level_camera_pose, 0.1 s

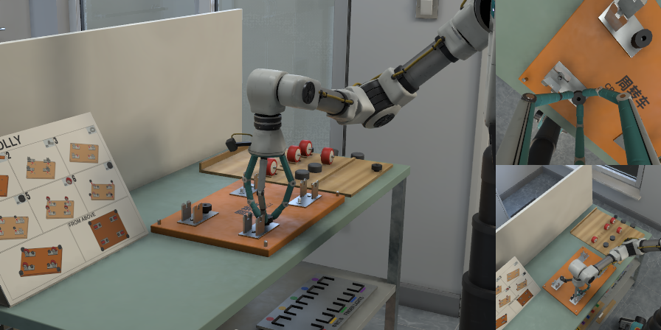R 44 594 1672, 0 100 0, 24 0 97, 23, tips 0 -17 198, 17 5 198, -13 12 198. Base. Camera 636, 0 27 96, 100 0 0
R511648668500600500524500597023t500500500i500500500m500500500 B500500500

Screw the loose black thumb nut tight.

R511649668500600500515500599023t500499500i501501500m499501500
